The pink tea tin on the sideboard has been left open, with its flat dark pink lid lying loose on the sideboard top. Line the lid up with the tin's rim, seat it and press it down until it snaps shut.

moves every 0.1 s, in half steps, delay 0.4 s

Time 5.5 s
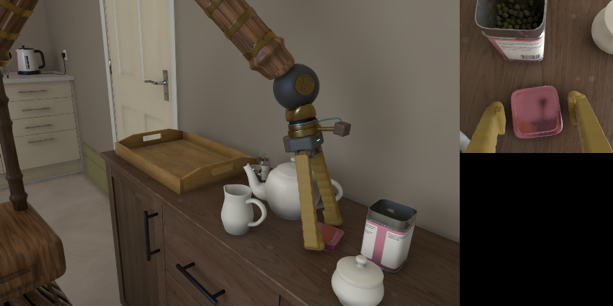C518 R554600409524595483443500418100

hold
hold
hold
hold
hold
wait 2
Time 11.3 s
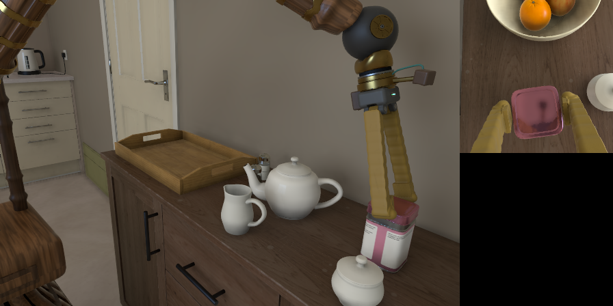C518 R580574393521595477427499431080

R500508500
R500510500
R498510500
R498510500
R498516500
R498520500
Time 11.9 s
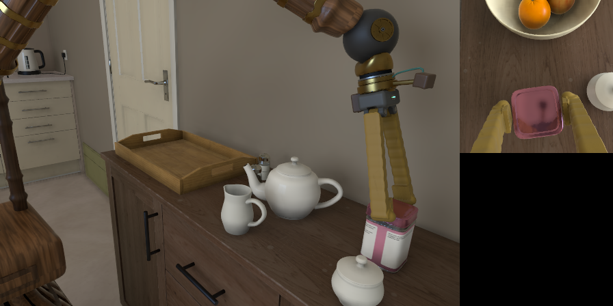C518 R580575393520595477427499431080

R498526500
R498528500
R498528500
R496532500
R496536500
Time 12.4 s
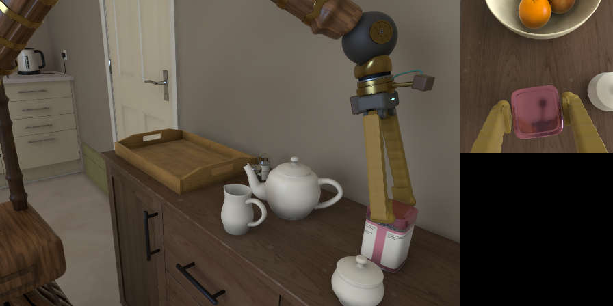C518 R580576393521595477427500431080

R496540500
R496542500
R496540500
R500500500500500500500
hold
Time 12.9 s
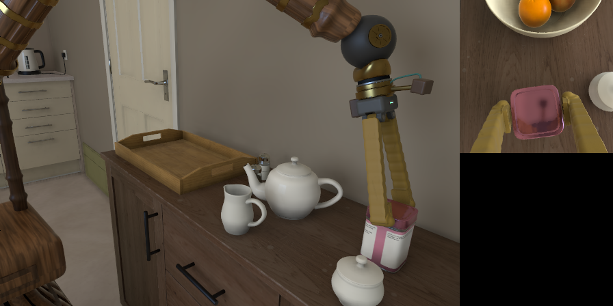C518 R580577393521595477427500431081

hold
R498500500
hold
hold
R498494500
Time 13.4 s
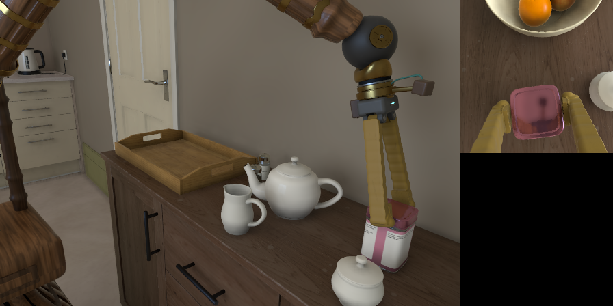C518 R580578393520595478427500431080

R498490500
R500484500
R500484500
hold
hold
hold
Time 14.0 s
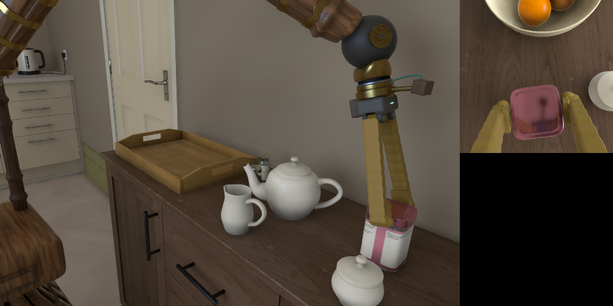C518 R580577393521595478427500431080

R500502500
R500508500
R498512500
R498508500
R500502500
hold
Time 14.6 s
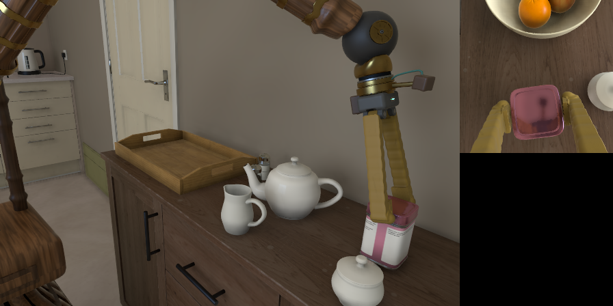C518 R580576393521595478427500431080

hold
R500502500500500500521
hold
hold
hold
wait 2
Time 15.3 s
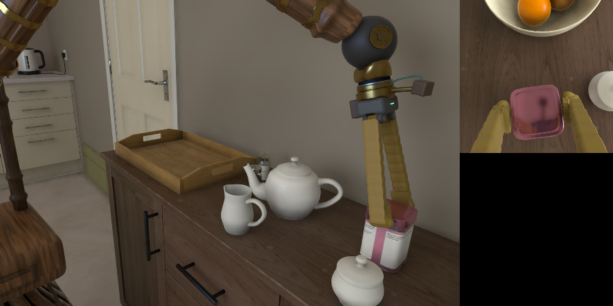C518 R580578393520595478427500431080

hold
hold
R498492500
R498480500
R494460502500500502500
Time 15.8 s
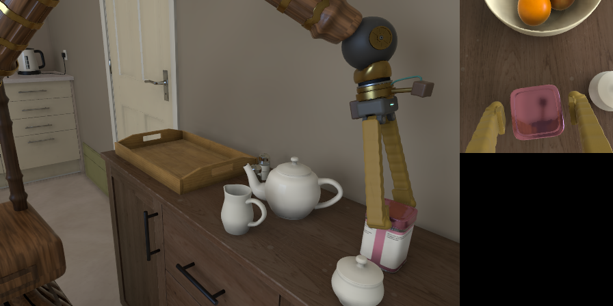C518 R580578393520595478427500431102

R486440506
R478422513
R467414519
R461418523
R457426523
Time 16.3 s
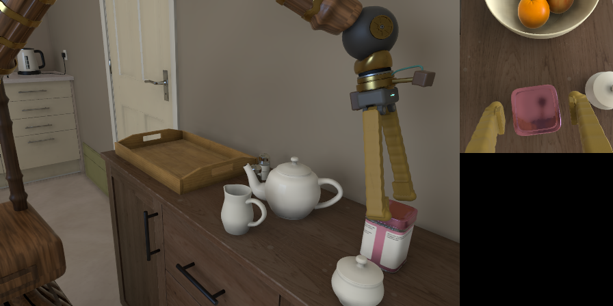C518 R579574393520596478427499431101

R463444519
R476464513
R488482508
R494492504
hold
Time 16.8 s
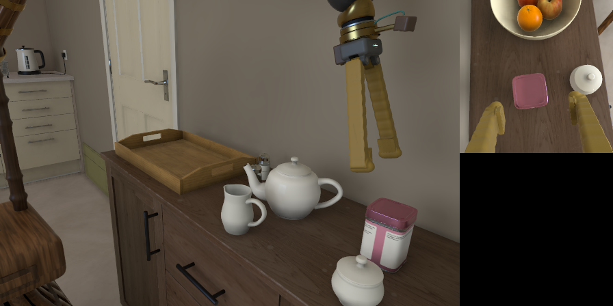C518 R569551399520595478427499431101

R500500500
hold
hold
hold
hold
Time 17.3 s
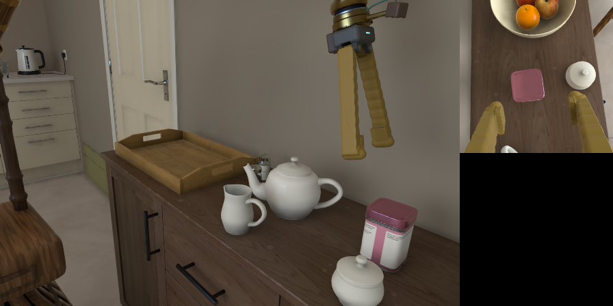C518 R567548400520596478427499431101

hold
hold
hold
hold
hold
